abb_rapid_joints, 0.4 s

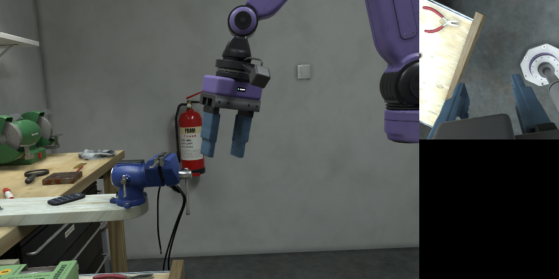R joints 15 -57 7 127 0 34 53, 364 176 1024, 14 13 -98, -19 -97 -16, 54. Camera -80 634 1135, 71 -69 -14, -70 -72 -5
MoveAbsJ [15.4,-57.3,7.4,127.1,0.4,34.2,53.1], vmax, fine, tool0;
g_MoveTo 54.0;

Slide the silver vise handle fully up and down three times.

MoveAbsJ [21.7,-54.7,17.9,136.6,0.6,-0.4,52.7], vmax, fine, tool0;
